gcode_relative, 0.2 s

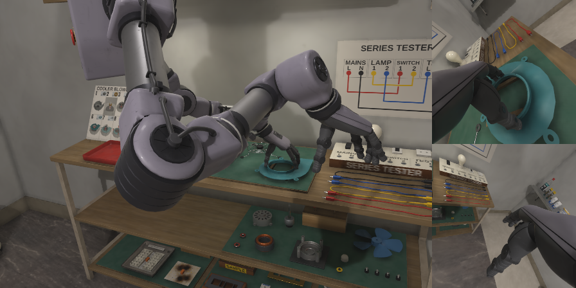R 380 -359 334, 0 0 -100, 100 0 0, 96, tips 15 -12 123, 26 105 124, 5 106 125, -16 106 122, -40 102 103. L 553 211 38, 3 3 -100, -80 60 0, 96, tips 18 9 123, 26 -110 122, 5 -108 124, -17 -112 118, -41 -107 99. Base. Camera -62 -904 667, 28 88 -38, 94 -33 -8

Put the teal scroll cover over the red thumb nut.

T2 G91 G1 X0.1 Y-0.3 Z1.3 A0.0 B0.0 C0.0 S88.3
